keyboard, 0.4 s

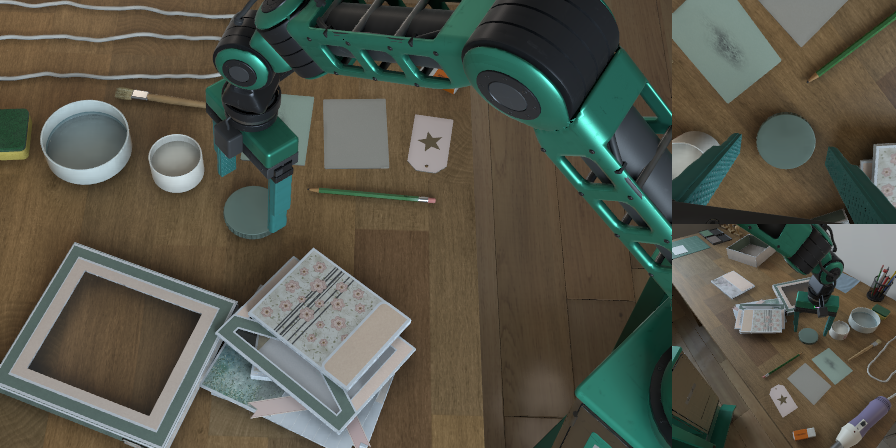R -99 1235 805, -5 100 -5, 62 0 -78, 101. Camera 1283, 1 85 52, 100 -1 0

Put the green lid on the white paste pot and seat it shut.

> a1 f27 s3
